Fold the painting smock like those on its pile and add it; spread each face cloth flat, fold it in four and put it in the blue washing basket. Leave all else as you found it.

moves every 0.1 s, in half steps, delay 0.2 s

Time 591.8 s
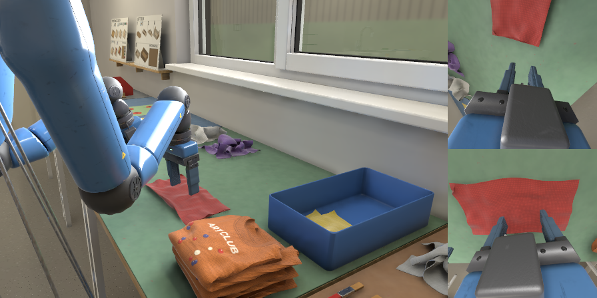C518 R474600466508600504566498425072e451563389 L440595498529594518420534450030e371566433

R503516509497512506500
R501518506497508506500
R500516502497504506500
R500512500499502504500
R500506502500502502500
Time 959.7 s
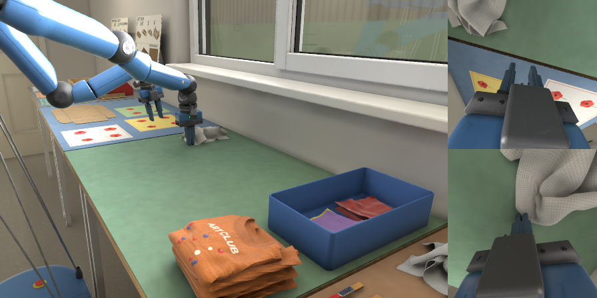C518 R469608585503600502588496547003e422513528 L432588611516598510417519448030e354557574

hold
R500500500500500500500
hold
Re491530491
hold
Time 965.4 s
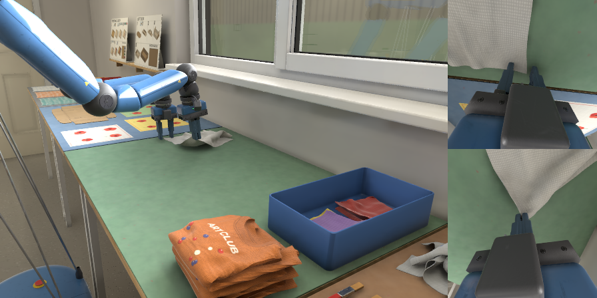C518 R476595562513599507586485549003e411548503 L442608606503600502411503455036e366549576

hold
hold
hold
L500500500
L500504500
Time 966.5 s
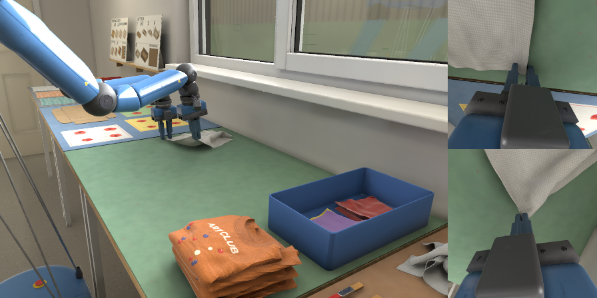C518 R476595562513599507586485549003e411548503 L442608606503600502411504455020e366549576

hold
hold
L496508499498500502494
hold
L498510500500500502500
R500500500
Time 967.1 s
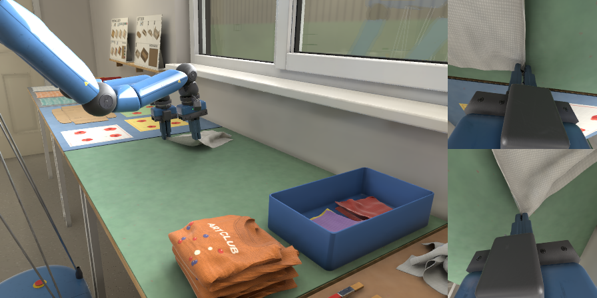C518 R476595562513599507586485549003e411548503 L442608606504600501411504455009e365549576

hold
L496508499500500502495
L496508499500500502495
R502500500500500498500
L496510499
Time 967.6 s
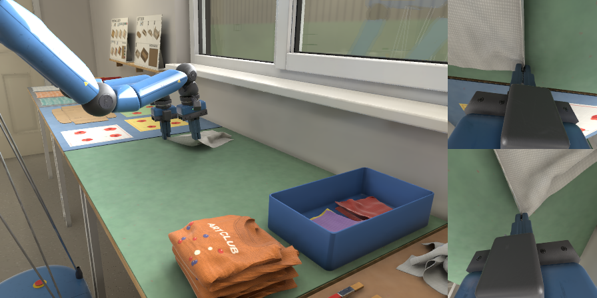C518 R476595562513599507586485549003e411548503 L442608606504600502411504455003e366549576

R500500500500500500500
hold
hold
hold
hold
hold
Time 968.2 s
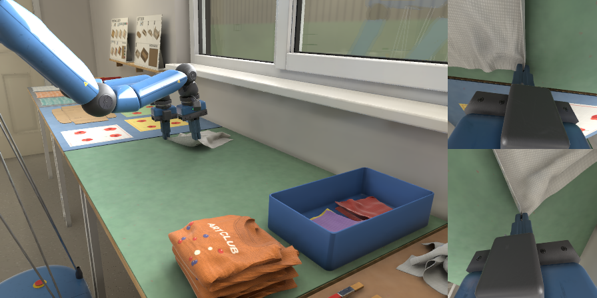C518 R476595562513599507586485549003e411548503 L442608606503600502411504455003e366549576

hold
L496508499
hold
L496510499
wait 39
L496508499
hold
R500498500 L498506500
L496502499
R500498500 L498496500500500500500
R500496500500498498500 L500488500502498498500
R500492500503498496500 L500478502503498494500
R498492500 L500472502505498493500
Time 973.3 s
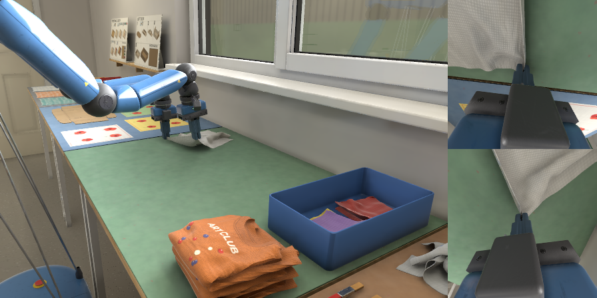C518 R476594562513599507586485549003e411548503 L442607606504600502411504455003e365549576

R498490500503498496500 L500468502505496493500
R498490500503498496500 L502466502505496493500
R498488502503498494500 L501466504505496493500
R496484501503498494500 L501466504505496493500
R496478501505498495500 L501464504505498491500
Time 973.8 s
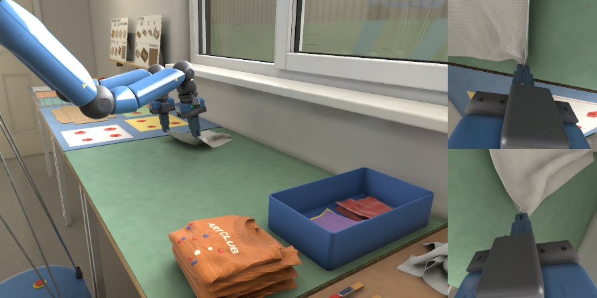C518 R476592562516598510584481550003e410549502 L442599606510599506413512452003e362551574

R498472502505500493500 L501460504506498489500
R498468502505500491500 L501458506506496489500
R495466503505498491500 L501458508506496489500
R495464505505498491500 L501458508506498489500
R495462505505500491500 L501458508506498489500
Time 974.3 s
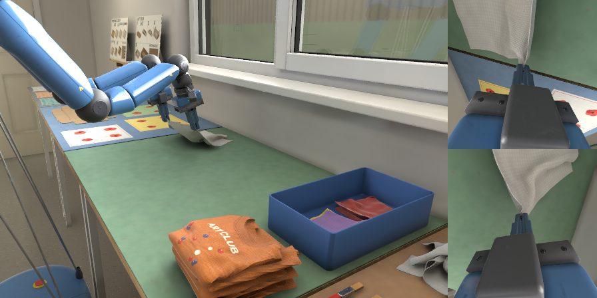C518 R475585562523596515582472550003e407552500 L442588608520597512416523451003e360553573

R495462503505500491500 L501458508508498487500
R497462504506500489500 L501456508508498487500
R497460506506500489500 L499456508506500489500
R495460507506500489500 L498456510506500489500
R495458509506500489500 L498454512508500487500
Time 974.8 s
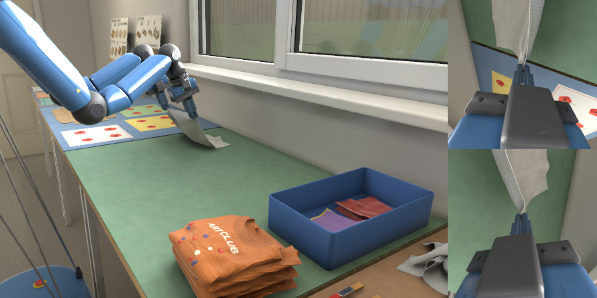C518 R474574564532592520579462548003e405553500 L443576610530593519420536451003e357555573

R496456512508500489500 L498454514508500487500
R496454514508500487500 L496454515508500487500
R494454513508500487500 L496452515508500487500
R494454513508500487500 L496454515508500487500
R494454513508500487500 L496454515508500487500
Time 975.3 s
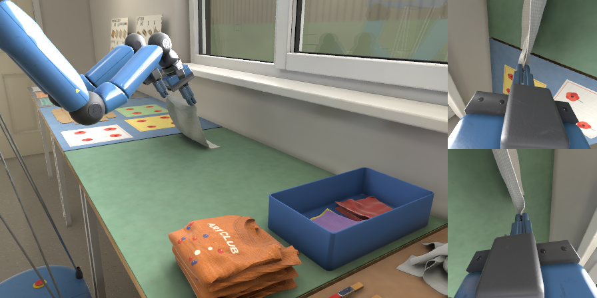C518 R473562567542587526574450545003e403554501 L442564614541587525425548454003e356556573

R494456513506500489500 L496456515508500487500
R496458514506500489500 L496458514508500489500
R494458513508500489500 L494460515507498491500
R494458513507500491500 L493458517506498489500
R494456513505500491500 L494456515506500489500
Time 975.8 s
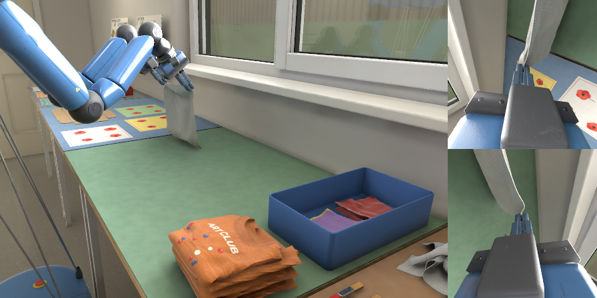C518 R471550570552580532568439542003e402553503 L441552618551580532432560458003e355556574

R494456515506500489500 L494456515505500491500
R494458515505500491500 L493460517505500491500
R494464513505500493500 L496466515505500493500
R495474509503500494500 L496474510505500495500
R497482504503500494500 L497482506503500496500
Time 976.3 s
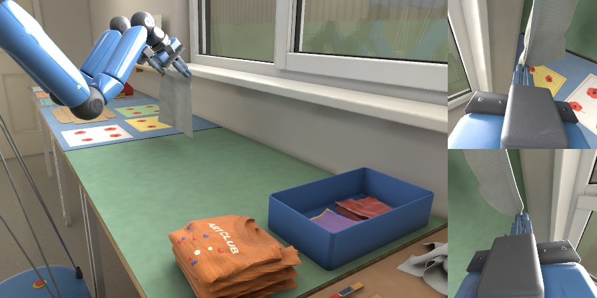C518 R470538574558573536562432538003e401551506 L439540623558573536438568461003e355555576

R500490502
hold
L500500500
hold
hold
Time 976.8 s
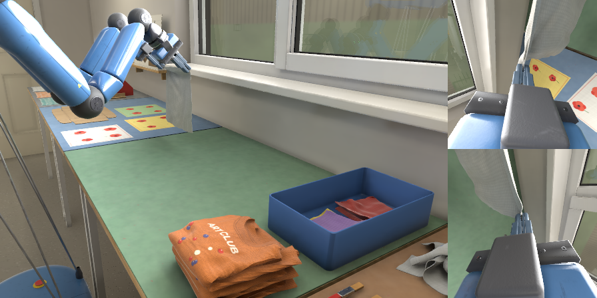C518 R469535576560570537560429537003e401551508 L439537624560571537439570463003e356554577

hold
hold
hold
hold
hold
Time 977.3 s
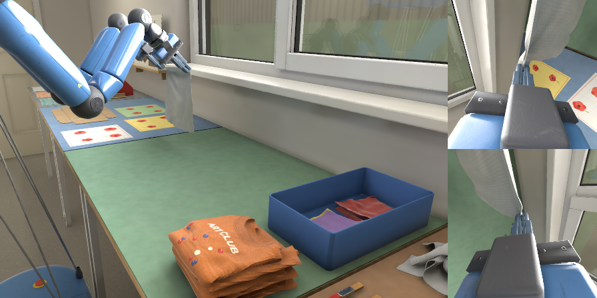C518 R469535576560570537560429537003e401551508 L439537624560571537439570463003e356554578

hold
hold
hold
hold
hold
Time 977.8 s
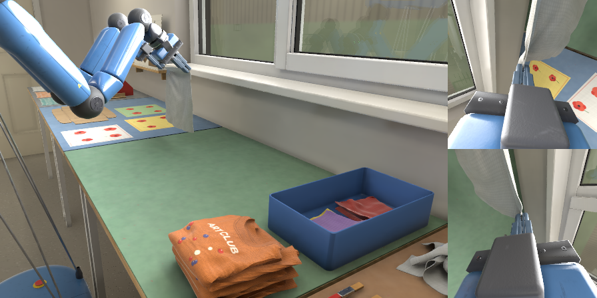C518 R469535576560571537560429537003e401551508 L439537624560571537439570463003e356554577

hold
hold
hold
hold
hold
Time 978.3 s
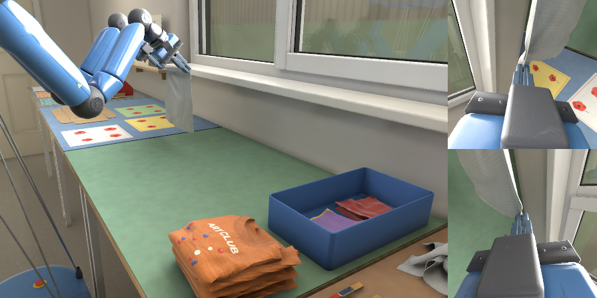C518 R469535576560571537560429537003e401551508 L439537624560571537439570463003e356554577

B500499500
B500495500
B501487500
B501478500
B502470500
B502463500
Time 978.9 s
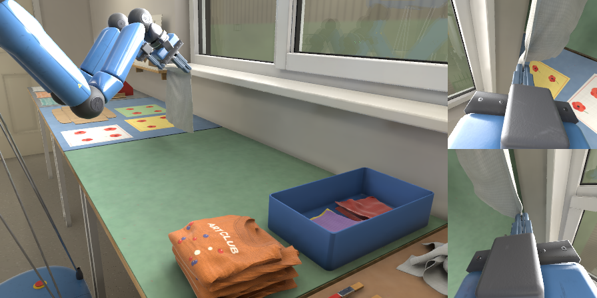C518 R470535574560570537560429537003e402551506 L439537623560571537439570462003e357554575

B502456500
B502450501
B503445501
B504441500
B504438500
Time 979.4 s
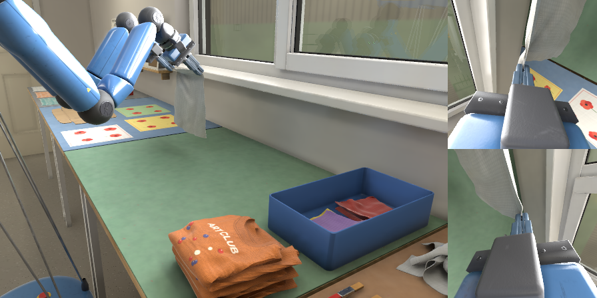C518 R483535556560571537560429537003e415551488 L452537604560571537439570462003e370554558

B503435500
B503433501
B504432501
B504433500
B503435500
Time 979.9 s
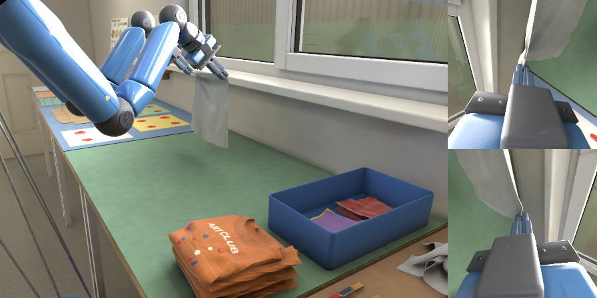C518 R503535527560571537560429537003e435551459 L472537575559571537439570462003e390554529

B503437500
B503440500
B503445500
B503450501
B503455501
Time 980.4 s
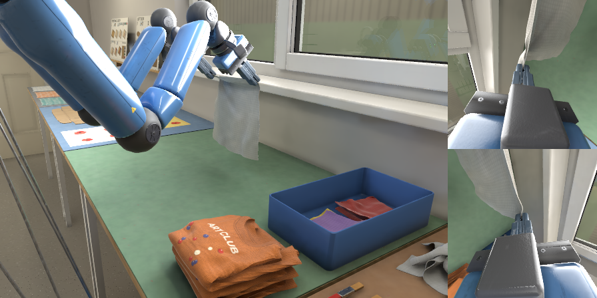C518 R524535497560571538560429537003e455551430 L493537546559571537439570462003e410554499

B502462500
B502469500
B501477500
B501485500
B500493500
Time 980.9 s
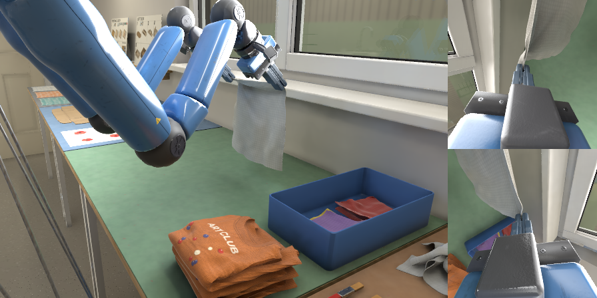C518 R537535478560571538560429537003e469551411 L507537526559571537439570462003e424554480

hold
hold
hold
hold
hold
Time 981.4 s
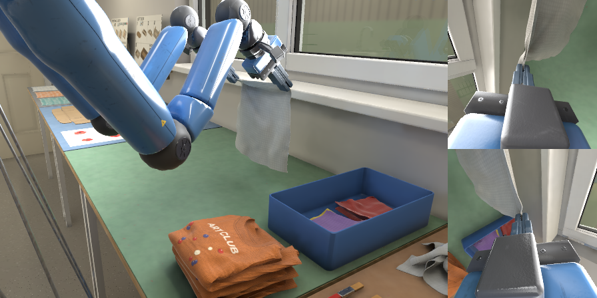C518 R539535476560571538560429537003e471551407 L508537524559571537439570462003e426554477

hold
hold
hold
hold
hold
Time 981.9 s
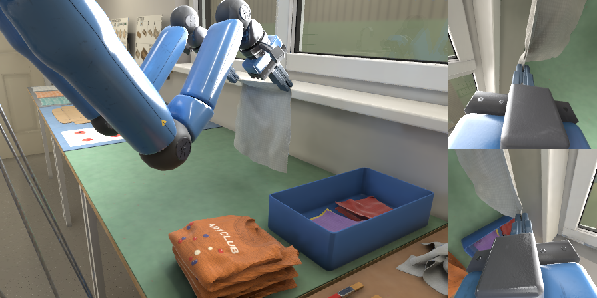C518 R539535475560571538560429537003e471551407 L509537523559571537439570462003e426554477

hold
hold
hold
hold
hold
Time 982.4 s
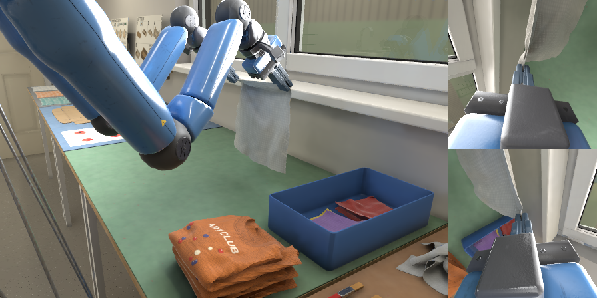C518 R539535475560571538560429537003e471551407 L509537523559571537439570462003e426554477

hold
hold
hold
hold
hold
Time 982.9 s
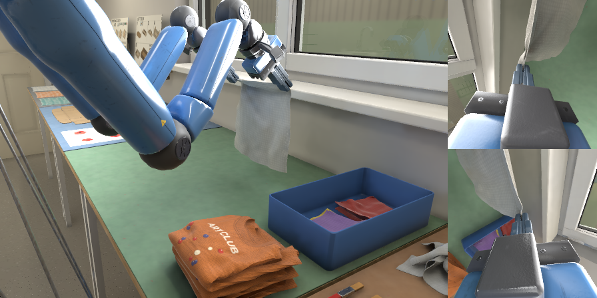C518 R539535475560571538560429537003e471551407 L509537523559571537439570462003e426554477

R498510500 L498508500
R496524497 L496520497
R493538495 L494532497
R491548494 L495540495
R489550492 L493544495500502498500
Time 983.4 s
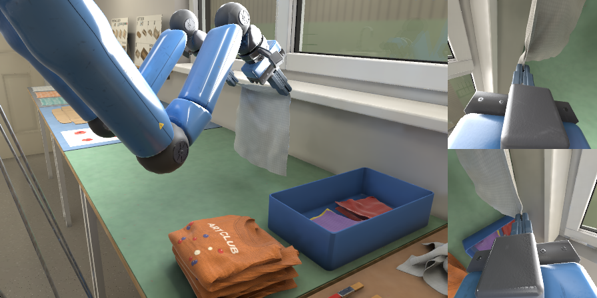C518 R539539475560571538560429537003e470552406 L508540523559571537439570462003e425555476

R487546492 L489540492
R483536491 L485532492
R480528489 L482526489
R476522484 L476522486
R471520481500502500500 L471520481
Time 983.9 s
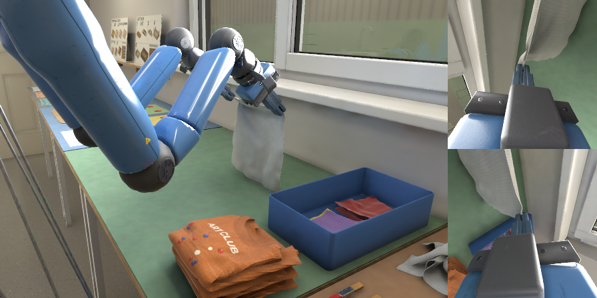C518 R535551473560570538560429537003e464558399 L505551521560571537440571463003e417560472

R469522479 L467520480
R469522479 L467524480
R469526481 L469526481
R470528483 L471528481
R471532481 L469532481
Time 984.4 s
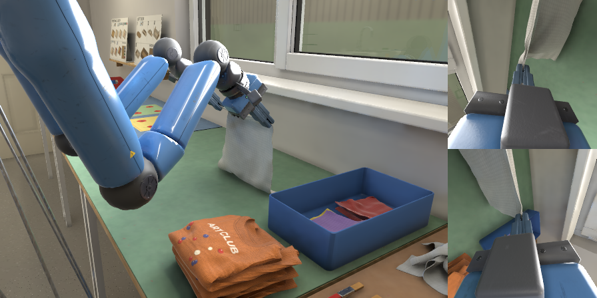C518 R527557468560570537560429537003e458562392 L497557516560571537440571463003e407565466

R469534481498500502500 L469534479500500502500
R467536478 L469536479
R467536478 L467536480
R465538480500500502500 L465538480
R465538478 L465538478500500502500
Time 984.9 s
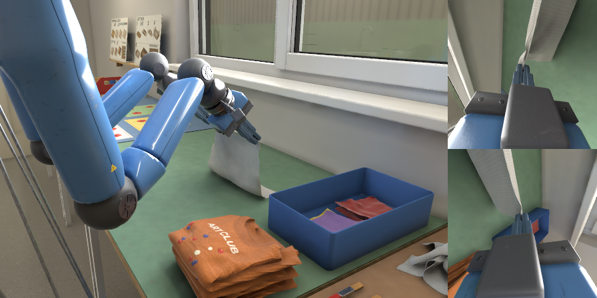C518 R518567462560571537561430537003e451566382 L488567511560571537439570463003e395568460

R465538478 L463538478
R463540478500498502500 L463540478498500502500
R461542476 L461542476
R459544475498500502500 L459544475500500502500
R459542475 L459542475500500502500
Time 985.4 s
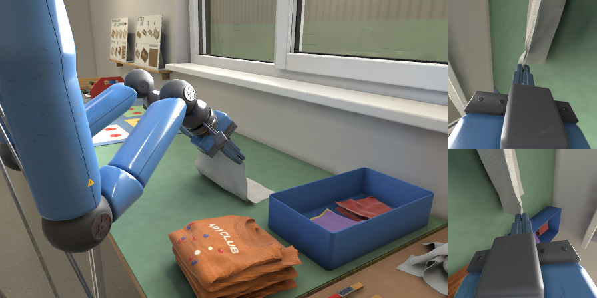C518 R508578456558572537562431538003e443569370 L478578505559572536438569462003e380569453

R459540475498500502500 L459540475498500502500
R459538475499500504500 L459538475498500502500
R459536475499500504500 L461536476500500502500
R461532476 L459532475499500504500
R462528474498500502500 L459530475497500504500
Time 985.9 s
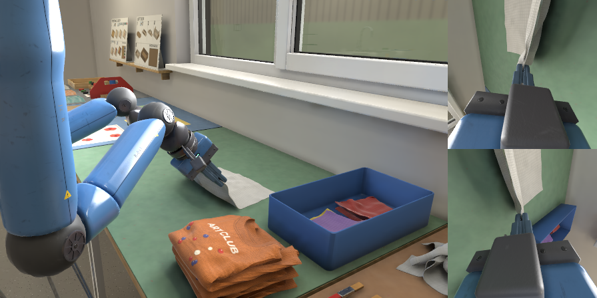C518 R497589449557574535563433539003e438569358 L467589498557574535437567461003e365567446

R460526473497500504500 L459526475
R459524475 L459524475498500502500
R463520478498500502500 L463520476497500504500
R467514480498500502500 L467514478
R469510481499500504500 L467510480500500502500
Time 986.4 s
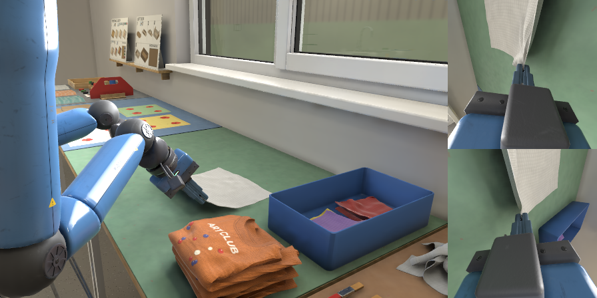C518 R486597442555576534565435540003e436568347 L456597491556576534435565460003e351563440

R469506481 L469506481500500502500
R471504481498500502500 L473504481500500502500
R474504484 L474502484498500502500
R480502489500500502500 L480502489
R487500492 L487502494
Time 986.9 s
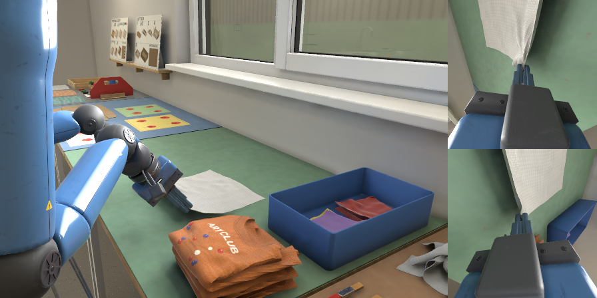C518 R477599437554577533566437541003e437566339 L447599485554577533434564460003e341558439

R495500495
L498500498
hold
hold
hold
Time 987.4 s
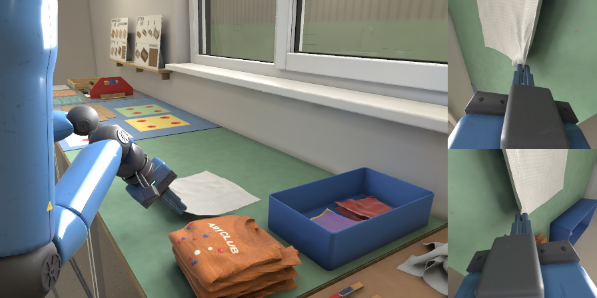C518 R475599435553578533566437541003e438566337 L445599484554578533434563459003e338556438

hold
R500500502
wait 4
R500500500500500500510 L500498500500500500505
L500500500500500502509
R498500500 L500500500
R498500500498500502516 L500500500500500502507
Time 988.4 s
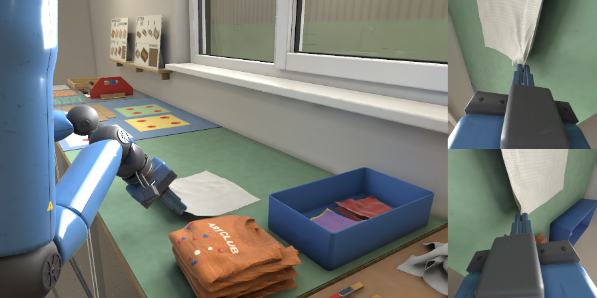C518 R475599436553578533566437541003e438566337 L445599484554578533434563459004e338556438

hold
R498500500500500500522 L498498500500498500506
R498500498500500500500
R498500498 L498500498500500502500
R498500498 L498500498
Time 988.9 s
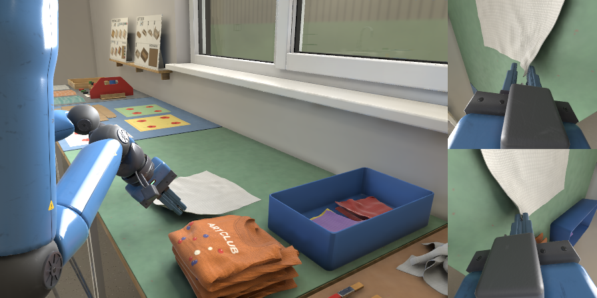C518 R474600436553578533567438541011e438566338 L445599484552578533433562459024e338556438

R496500497 L496500499
R492498497498500502500 L492500497
R489498494497500504500 L489500492498500502500
R485498492497500504500 L485500490497500506500
R482500487497500506500 L482500489497500508500
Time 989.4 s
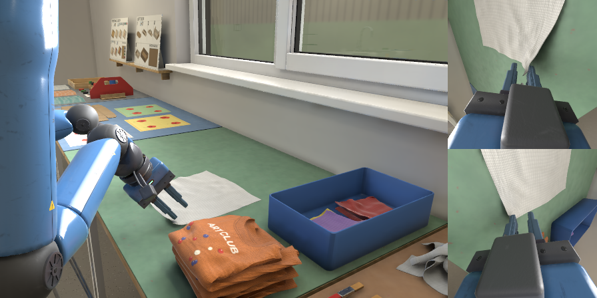C518 R473599435552579532567439542025e438566337 L443599483552579533433561459024e337556439

R480500487497500508500 L480498489495500507500
R480498487495500507500 L478498486495500507500
R480498489495500507500 L480500487495500507500
R481500491497500508500 L484500489495500505500
R487500494497500506500 L487500494497500506500
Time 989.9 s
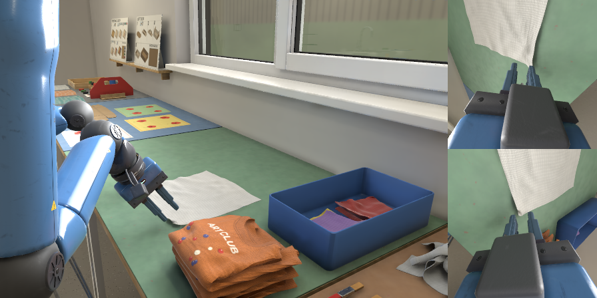C518 R468599431547583529571445544025e439565336 L438599480546584529429555456024e335554439

R493500495497500504500 L493500495
L496500497
hold
hold
hold
